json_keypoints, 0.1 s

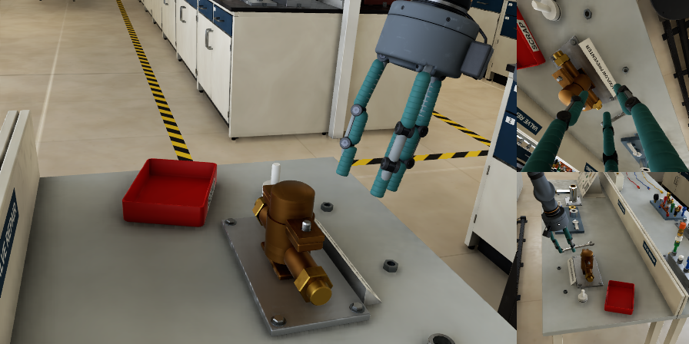R 528 149 136, 29 9 -95, -93 -19 -30, 59. Camera 837 646 396, -28 -86 -42, -96 29 6
{"arm": {"points": [493.2, 137.9, 250.5, 564.8, 156.6, 148.1, 490.7, 141.6, 124.2]}}

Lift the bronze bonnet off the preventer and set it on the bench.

{"arm": {"points": [535.8, 131.4, 268.6, 610.4, 144.6, 165.0, 522.8, 134.5, 140.9]}}
